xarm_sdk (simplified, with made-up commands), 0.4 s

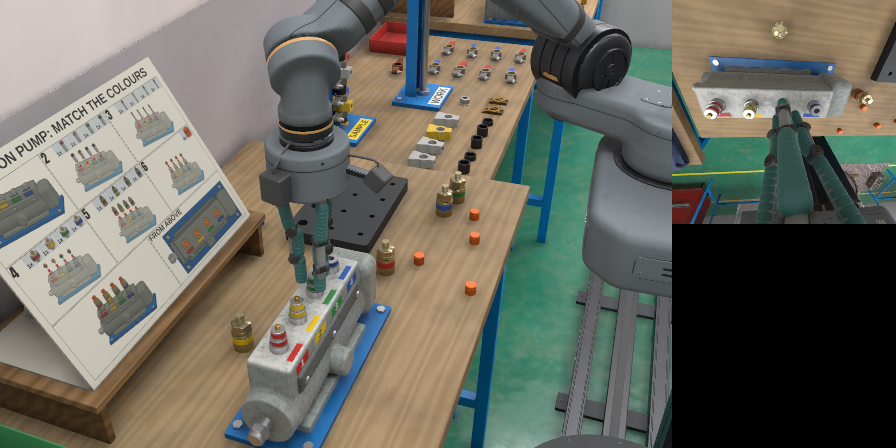R 483 246 922, 0 0 -100, 69 -73 0, 20. Base. Camera 182 950 1512, 30 -78 -56, -94 -34 -3
arm.set_servo_cartesian([483.3, 246.4, 921.5, -179.9, -0.1, 43.5])
arm.set_gripper_position(134)
base.move(0.0, 0.0, 0.0)

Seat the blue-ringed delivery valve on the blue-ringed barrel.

arm.set_servo_cartesian([484.1, 245.6, 927.7, -179.9, -0.1, 43.5])
arm.set_gripper_position(184)
